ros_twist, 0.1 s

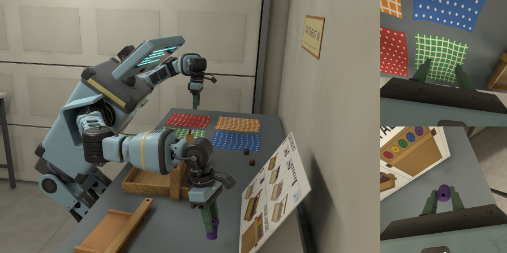R 571 -642 95, 23 -8 -97, -33 -94 0, 30. L 422 274 182, -1 0 -100, -9 -100 0, 59. Base. Camera 601 -1490 662, -11 94 -32, 99 13 3

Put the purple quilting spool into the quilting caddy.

right_twist: {linear: {x: -0.047, y: 0.186, z: 0.053}, angular: {x: -0.01, y: -0.01, z: 0.41}}
right_gripper: {position: 0.020}
left_twist: {linear: {x: 0.000, y: 0.000, z: 0.000}, angular: {x: 0.00, y: 0.00, z: 0.00}}
left_gripper: {position: 0.059}
cmd_vel: {linear: {x: 0.000, y: 0.000}, angular: {z: 0.00}}
